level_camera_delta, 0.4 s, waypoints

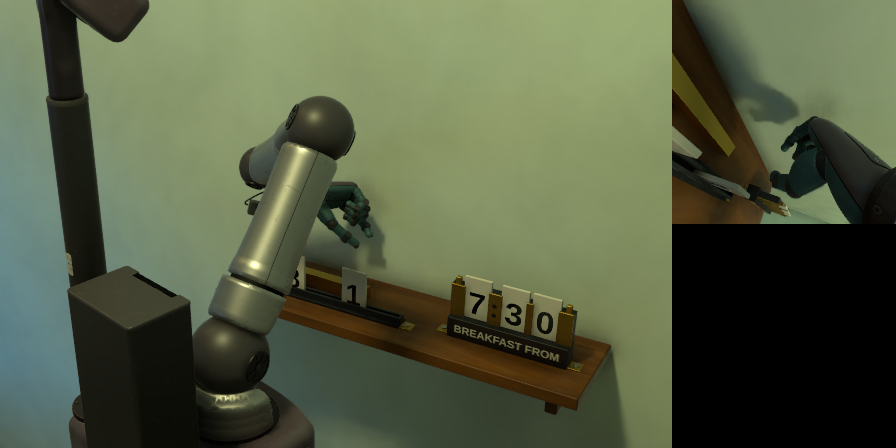R 49 803 1654, 64 67 -38, 52 -1 85, 20, tips 15 23 124, 15 72 125, 6 43 74, -10 40 66, -21 39 60. Camera 935, 0 43 90, 100 0 0

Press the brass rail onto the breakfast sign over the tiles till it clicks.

R423534551505497495499t500500500i500500500m500500500r500500500l500500500
